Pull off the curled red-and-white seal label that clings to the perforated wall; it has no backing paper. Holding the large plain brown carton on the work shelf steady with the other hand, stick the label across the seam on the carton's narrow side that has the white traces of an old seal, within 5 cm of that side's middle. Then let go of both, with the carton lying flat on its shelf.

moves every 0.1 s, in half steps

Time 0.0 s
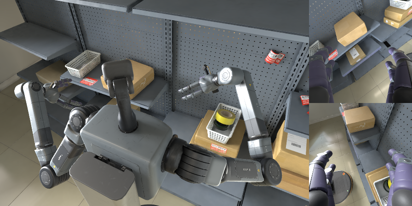C543 R545695490448567553575506566151t522413676i522587676m478587676r478413676e600708369 L368709502555561558544537418151t522588676i522412676m478412676r478588676e371733386

Rt500501500i500499500m500499500r500501500
R509498501502504501500t500509500i500491500m500491500r500509500
R522496500506508502500t500512500i500488500m500488500r500512500
R540492498509514504500t500511500i500489500m500489500r500511500
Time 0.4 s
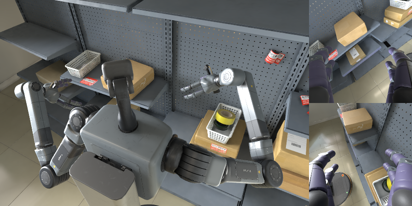C543 R548695490450565557577505563135t522423676i522577676m478577676r478423676e600708367 L368709503555561557544537418151t522588676i522412676m478412676r478588676e371733386

R557490498511522505500t500507499i500490499m500490499r500510499
R568488500515526506500t500505500i500489500m500489500r500511500
R575486500518528505500t500505500i500489500m500489500r500511500
R579486501520530506500t500507500i500488500m500488500r500512500
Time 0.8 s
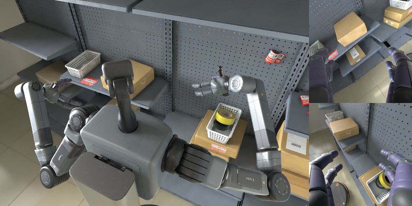C543 R564691491460556573588502547114t522431676i522564676m478564676r478436676e602708354 L368709502555561557544537418151t522588676i522412676m478412676r478588676e371733386

R578486503519532508500t500508500i500489500m500489500r500511500e494506438
R578488503519532508500t500508500i500489500m500489500r500511500e490508447
R578486503517532507500t500508500i500488500m500488500r500512500e489508452
R580486504518532505500t500509500i500488500m500488500r500512500
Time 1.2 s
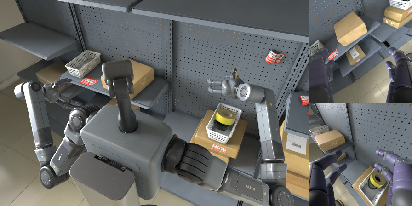C543 R582688492477543588597502524089t522441676i522550676m478550676r478450676e600709341 L368709502555561557544537418151t522588676i522412676m478412676r478588676e371733387

R580486504520532506500t500509500i500495500m500495500r500505500
R578488503520532506500t500509500i500495500m500495500r500505500
R578486503519532508500t500510500
R579486505519532508500t500503500i500492499m500492499r500508499
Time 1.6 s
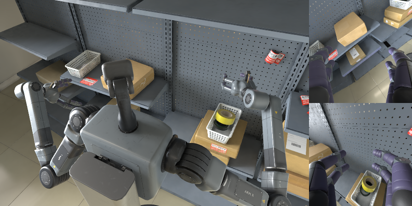C543 R600684492497528596600506501071t522453676i522543676m478543676r478457676e597712334 L368709502555561557544537418151t522588676i522412676m478412676r478588676e371733387

R579486505518532505500t500513498i500478496m500478496r500522496e482524495
R579488505518532505500t500503500i500496500m500496500r500504500e481528504
R579488505517532507500i500507501m500507501r500493501e479532513
R579486508519532508500t500497501
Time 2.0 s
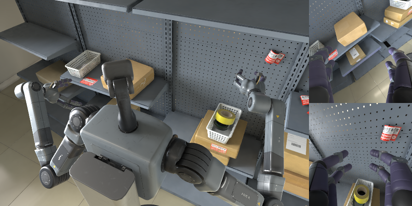C543 R619681493519516597597512479062t522457676i522538676m478538676r478462676e593717335 L368709502555561557544537418151t522588676i522412676m478412676r478588676e371733386

R581486509520532506500
R581486512518534505500
R580486514517534507500
R574486519517530507500
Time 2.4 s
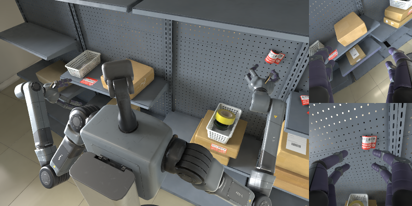C543 R638677495541504591589521459067t522457676i522543676m478543676r478457676e587726344 L368709502555561558544537418151t522588676i522412676m478412676r478588676e371733386

R564490527514522505500
R546494532508514503500
R527498531
R513498521
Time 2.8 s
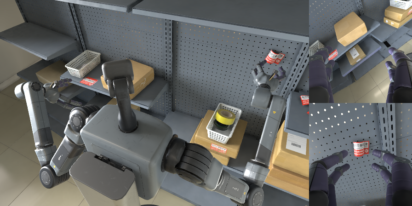C543 R647676501549500587584525453067t522457676i522543676m478543676r478457676e584729356 L368709503555561557544537418151t522588676i522412676m478412676r478588676e371733386

hold
R499500502
hold
Rt500501500i500499500m500499500r500501500
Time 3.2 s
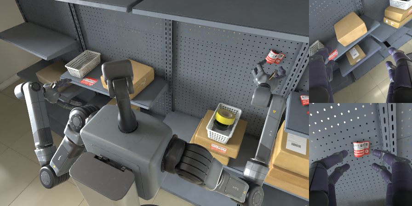C543 R647676502549500587584525453067t522457676i522543676m478543676r478457676e584729357 L368709502555561558544537418151t522588676i522412676m478412676r478588676e371733386

R506500516t500502500i500498500m500498500r500502500
R513498538t500510498i500486498m500486498r500514498
R523496562500502500500t500504500i500496500m500496500r500504500
R531496582498502499500t500509499i500487498m500487498r500513498e507478578
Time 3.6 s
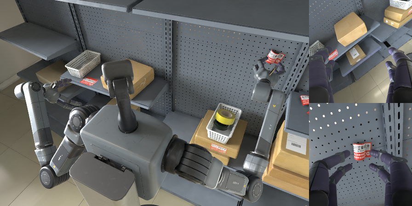C543 R651676512550500587584525452052t522463675i522535675m478535675r478465675e586727364 L368709502555561558544537418151t522588676i522412676m478412676r478588676e371733386

R529496578t500498501i500504501m500504501r500496501e506474572
R525498559e507476553
R520500538
R516498523
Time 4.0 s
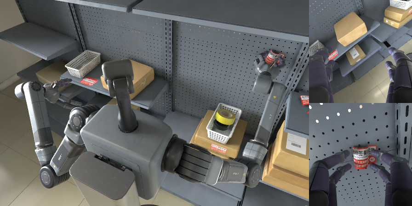C543 R657676524550500587584524452057t522462676i522538676m478538676r478462676e588722377 L368709503555561557544537418151t522588676i522412676m478412676r478588676e372733386

R508498513
R503500507
hold
hold
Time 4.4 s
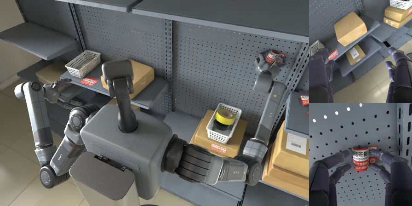C543 R657676526550500587584524452057t522462676i522538676m478538676r478462676e588721379 L368709503555561557544537418151t522588676i522412676m478412676r478588676e371733386

Ri500499500m500499500r500501500
R500500500
R502500504
R504502508501500498500
R503502509
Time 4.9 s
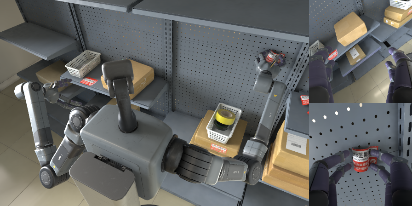C543 R658676526550500587584524452056t522462676i522537676m478537676r478463676e588720379 L368709502555561557544537418151t522588676i522412676m478412676r478588676e371733386

R503502509
R506498509
R500500500r500499500
R501500498
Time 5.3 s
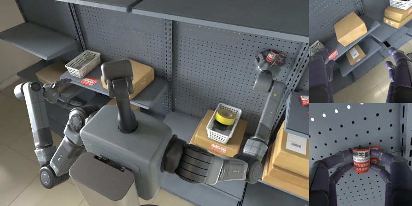C543 R658676527549500587585524452056t522462676i522537676m478537676r478463676e589720380 L368709502555561558544537418151t522588676i522412676m478412676r478588676e371733386

hold
hold
R501498498
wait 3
R502498501t500501500i500499500m500499500
